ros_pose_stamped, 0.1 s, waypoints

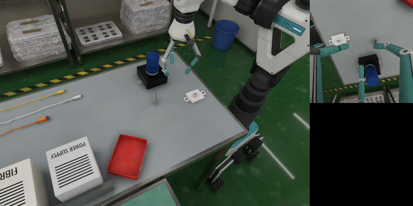R 463 -161 195, 0 0 -100, 62 -79 0, 74, tips 0 -44 199, 37 22 199, -37 22 199. Base. Camera 900 269 729, -40 -49 -78, -81 58 5
pose: {position: {x: 0.4627, y: -0.1611, z: 0.1946}, orientation: {x: -0.945, y: -0.327, z: -0.001, w: 0.001}}
gripper: {position: 0.0735}
thumb: {thumb_x: 0.0000, thumb_y: -0.0437, thumb_z: 0.1992}
index: {index_x: 0.0370, index_y: 0.0217, index_z: 0.1993}
middle: {middle_x: -0.0371, middle_y: 0.0217, middle_z: 0.1993}
base: {forward: 0.0000, left: 0.0000, turn_left: 0.000}

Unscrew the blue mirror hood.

pose: {position: {x: 0.4557, y: -0.2480, z: 0.1845}, orientation: {x: -1.000, y: -0.001, z: 0.001, w: 0.000}}
gripper: {position: 0.0741}
thumb: {thumb_x: 0.0000, thumb_y: -0.0439, thumb_z: 0.1993}
index: {index_x: 0.0373, index_y: 0.0220, index_z: 0.1993}
middle: {middle_x: -0.0373, middle_y: 0.0219, middle_z: 0.1993}
base: {forward: 0.0000, left: 0.0006, turn_left: 0.000}
